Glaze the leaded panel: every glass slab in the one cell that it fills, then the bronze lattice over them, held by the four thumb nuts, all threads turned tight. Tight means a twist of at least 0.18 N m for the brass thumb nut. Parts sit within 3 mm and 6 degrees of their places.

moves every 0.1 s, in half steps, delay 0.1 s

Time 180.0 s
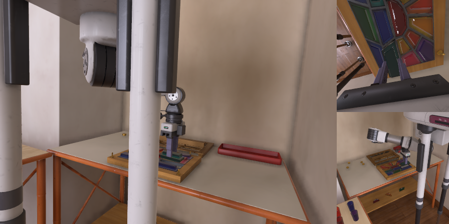C505 R508562422500600500551500586027e427466439

R499526504
R498524500
R500522498
R500520500
R500514502
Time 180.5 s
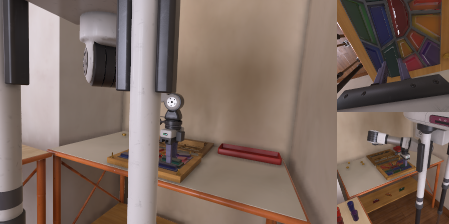C505 R508569422501600499551500586027e427471440

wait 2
R500500502500500500510
R500500502500500500508
hold
R500500500502502500500
hold
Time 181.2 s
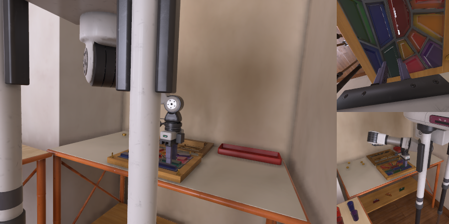C505 R508570423501600499551500586031e427472440

hold
hold
hold
R500474502
R502450511
R508448537
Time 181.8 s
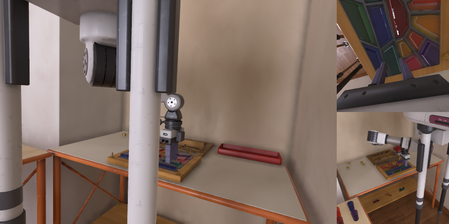C505 R508567423501600500552500586035e427471440

R513460567500498500495
R518478590
R521492602500496500500
R523500604500496500500
R523500604500496500500
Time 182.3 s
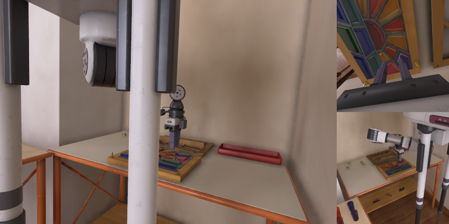C505 R512559444501600499550500587030e427466439

R521500603500496500500
R521500603502496500500
R521500603502496500500
R521500603502496500500
R521500603502496500500
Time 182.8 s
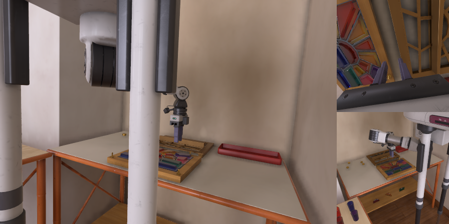C505 R518560471500600499547501589030e435471443

R523500602502496500500
R521500602
R520500597502498500500
R516506580
R513510558
